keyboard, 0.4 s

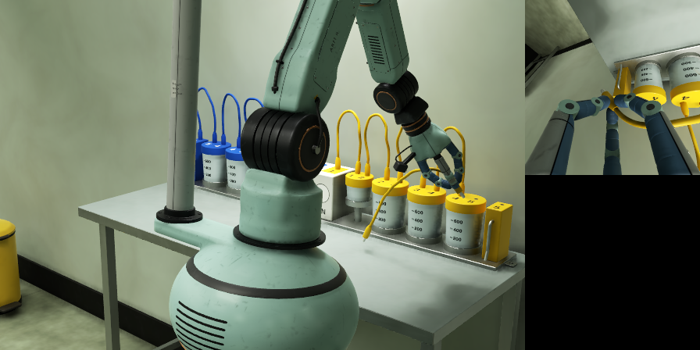R 426 453 1573, 56 82 9, 0 -11 99, 8, tips 0 -13 144, 11 5 146, -10 5 145. Base. Camera 676, 0 27 96, 100 0 0

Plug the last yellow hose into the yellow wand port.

> d48 s34 k7 e2 j5 z10
